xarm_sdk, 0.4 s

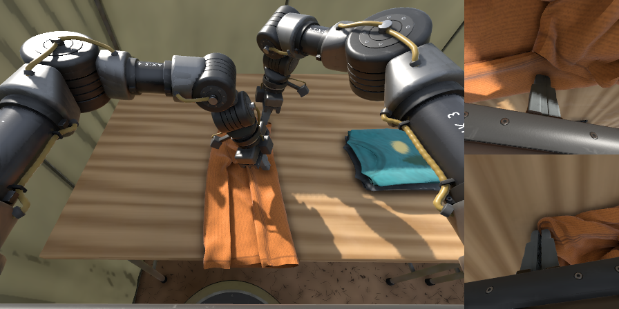R 652 -103 797, -7 11 -99, -100 0 7, 3. L 470 -90 799, 0 -42 -91, 94 -32 14, 0. Base. Head 0 52. Camera 124 0 1291, 62 0 -79, 0 -100 0
right.set_servo_cartesian([651.7, -103.3, 796.7, 176.2, 6.1, -90.7])
right.set_gripper_position(21)
left.set_servo_cartesian([470.4, -90.3, 799.5, 170.9, 23.5, 67.8])
left.set_gripper_position(0)
base.move(0.0, 0.0, 0.0)
head.move(0.1, 52.0)

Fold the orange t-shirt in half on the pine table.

right.set_servo_cartesian([657.1, -104.7, 798.7, 177.2, 6.2, -90.6])
right.set_gripper_position(0)
left.set_servo_cartesian([471.3, -89.6, 797.3, 171.1, 23.4, 67.9])
left.set_gripper_position(2)
base.move(0.2, 0.0, 0.0)
head.move(0.1, 51.9)
